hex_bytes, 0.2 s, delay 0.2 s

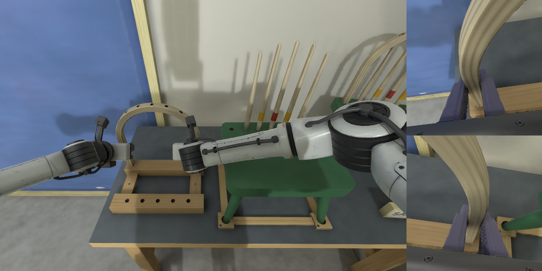R -20 488 479, 0 65 76, 100 0 0, 20. L -276 490 479, 0 66 75, 100 0 0, 20. Base. Head 0 42. Camera 604, 0 67 74, 100 0 0

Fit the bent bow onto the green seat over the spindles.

93D8076E0800800800FFF9408046E8800800800FFD800800800800800
